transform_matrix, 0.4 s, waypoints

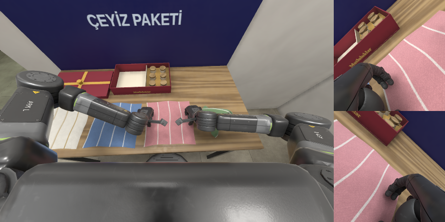R 343 -127 27, 0 0 -100, 99 10 0, 49, tips 15 15 124, 23 79 126, 6 79 125, -10 40 66, -21 39 60. L 333 96 28, 0 0 -100, -100 3 0, 49, tips 15 -15 124, 24 -79 125, 6 -79 125, -10 -40 66, -21 -39 60. Base. Head 0 60. Camera 64 0 614, 49 0 -87, 0 -100 0
right matrix: -0.104 0.995 -0.001 0.343 0.995 0.104 0.001 -0.127 0.001 -0.001 -1.000 0.027; gripper: 0.049; thumb: 0.015 0.015 0.124; index: 0.023 0.079 0.126; middle: 0.006 0.079 0.125; ring: -0.010 0.040 0.066; little: -0.021 0.039 0.060
left matrix: -0.033 -0.999 -0.002 0.333 -0.999 0.033 0.000 0.096 0.000 0.002 -1.000 0.028; gripper: 0.049; thumb: 0.015 -0.015 0.124; index: 0.024 -0.079 0.125; middle: 0.006 -0.079 0.125; ring: -0.010 -0.040 0.066; little: -0.021 -0.039 0.060
base: 0.000 0.000 0.000
head: 0.000 1.046

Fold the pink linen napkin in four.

right matrix: -0.104 0.995 -0.001 0.343 0.995 0.104 0.001 -0.127 0.001 -0.001 -1.000 0.015; middle: 0.006 0.080 0.126; little: -0.022 0.039 0.059
left matrix: -0.033 -0.999 -0.002 0.334 -0.999 0.033 0.000 0.098 0.000 0.002 -1.000 0.016; gripper: 0.050; thumb: 0.015 -0.014 0.124; ring: -0.011 -0.040 0.066
